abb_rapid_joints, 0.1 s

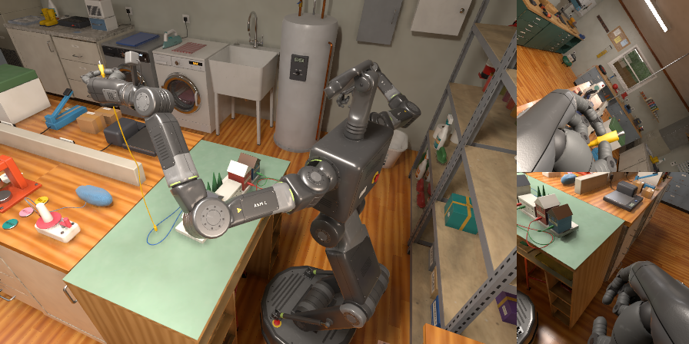R joints 133 106 -109 79 -62 101 142, 251 -564 1132, -20 35 -92, 87 50 0, 8, tips 18 30 106, 18 64 108, 6 43 74, -10 40 66, -22 39 60. L joints 111 73 -64 88 -120 52 -61, 536 481 1549, 88 -47 5, -48 -88 7, 0, tips 18 -35 106, 19 -55 108, 6 -45 63, -10 -43 55, -22 -42 50. Torso joints 384. Base. Camera -291 849 1865, 48 -61 -63, -78 -63 2
T_ROB_R: MoveAbsJ [132.9,106.1,-109.5,78.6,-61.8,101.1,142.2], vmax, fine, tool0;
T_ROB_R: g_MoveTo 8.2;
T_ROB_R: Set_thumb [17.9,30.3,106.2];
T_ROB_R: Set_index [17.5,63.9,108.2];
T_ROB_R: Set_middle [6.4,43.1,73.7];
T_ROB_R: Set_ring [-10.0,39.9,66.0];
T_ROB_R: Set_little [-21.5,38.6,59.8];
T_ROB_L: MoveAbsJ [110.5,73.0,-63.6,88.1,-119.9,52.2,-60.6], vmax, fine, tool0;
T_ROB_L: g_MoveTo 0.3;
T_ROB_L: Set_thumb [18.4,-34.8,106.4];
T_ROB_L: Set_index [19.4,-55.5,107.9];
T_ROB_L: Set_middle [6.5,-44.8,62.8];
T_ROB_L: Set_ring [-9.9,-43.1,55.5];
T_ROB_L: Set_little [-21.7,-41.9,50.4];
Set_torso [383.9];
Set_base [0.0,0.0,0.0];

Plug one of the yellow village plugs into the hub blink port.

T_ROB_R: g_MoveTo 8.7;
T_ROB_R: Set_thumb [17.4,29.5,106.3];
T_ROB_R: Set_index [17.4,63.9,108.3];
T_ROB_R: Set_middle [6.3,43.0,73.8];
T_ROB_R: Set_ring [-10.0,39.9,65.5];
T_ROB_R: Set_little [-21.3,38.6,59.8];
T_ROB_L: Set_thumb [19.6,-45.5,100.8];
T_ROB_L: Set_index [20.6,-46.4,102.8];
T_ROB_L: Set_middle [6.5,-44.6,63.0];
T_ROB_L: Set_ring [-10.0,-43.2,55.4];
T_ROB_L: Set_little [-21.5,-41.7,50.6];
Set_base [0.1,0.2,0.0];
